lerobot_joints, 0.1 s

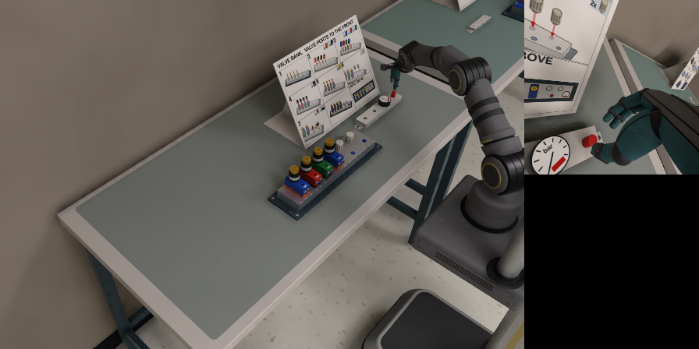R joints 27 52 -7 65 -19 30 38, 578 -341 79, -1 1 -100, 59 -81 -1, 30, tips 13 18 104, 20 61 105, 6 61 105. Torso joints 585. Base. Camera -119 1092 1173, 48 -51 -71, -73 -68 0
{"j1.pos": 26.7, "j2.pos": 52.3, "j3.pos": -6.6, "j4.pos": 65.1, "j5.pos": -18.7, "j6.pos": 30.4, "j7.pos": 38.2, "grip.pos": 38, "thumb_x.pos": 12.6, "thumb_y.pos": 17.9, "thumb_z.pos": 104.1, "index_x.pos": 20.0, "index_y.pos": 60.6, "index_z.pos": 105.2, "middle_x.pos": 5.7, "middle_y.pos": 61.1, "middle_z.pos": 104.9, "t1.pos": 585.2, "forward.pos": 0.0, "left.pos": 0.0, "turn_left.pos": 0.0}

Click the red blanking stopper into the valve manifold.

{"j1.pos": 27.4, "j2.pos": 54.5, "j3.pos": -6.5, "j4.pos": 63.4, "j5.pos": -18.6, "j6.pos": 29.4, "j7.pos": 37.9, "grip.pos": 38, "thumb_x.pos": 12.1, "thumb_y.pos": 17.7, "thumb_z.pos": 104.1, "index_x.pos": 20.1, "index_y.pos": 60.6, "index_z.pos": 105.2, "middle_x.pos": 5.7, "middle_y.pos": 61.5, "middle_z.pos": 104.9, "t1.pos": 585.2, "forward.pos": -0.1, "left.pos": 0.0, "turn_left.pos": 0.0}
